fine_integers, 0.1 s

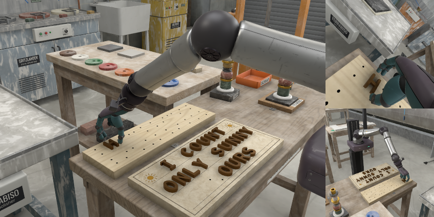R 731 207 61, 0 0 -100, 95 31 0, 55, tips 15 12 125, 24 82 126, 7 82 126, -10 40 66, -21 39 59. Base. Camera -52 713 601, 66 -62 -43, -68 -73 1
73071,20694,6142,-18483,-25377,13,5451,1467,1208,12472,2362,8162,12577,688,8154,12561,-960,4002,6588,-2145,3881,5934,0,0,0

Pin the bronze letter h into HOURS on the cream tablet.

73123,20600,5640,-18483,-25373,20,5441,1458,1222,12472,2363,8204,12576,683,8197,12556,-960,4004,6603,-2129,3881,5937,-7,3,0
